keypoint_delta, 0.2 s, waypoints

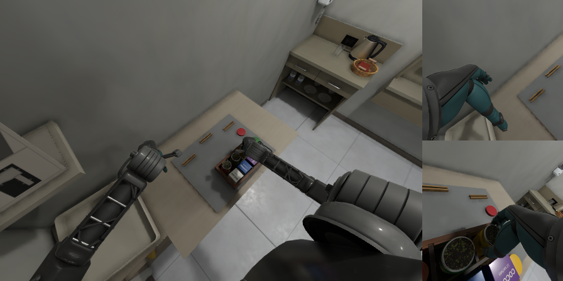R 200 826 387, -2 100 -1, 14 1 99, 51, tips 15 14 124, 24 80 125, 6 80 125, -10 43 56. L -210 571 228, 0 100 0, 55 0 -83, 96, tips 15 12 123, 21 -106 124, 4 -106 125, -13 -107 122. Base. Camera 927, 0 88 47, 100 0 0

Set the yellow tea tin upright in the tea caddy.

R500510500502500515498500486t500510499i499495499m500494499r500500500 L500500500 B500500500
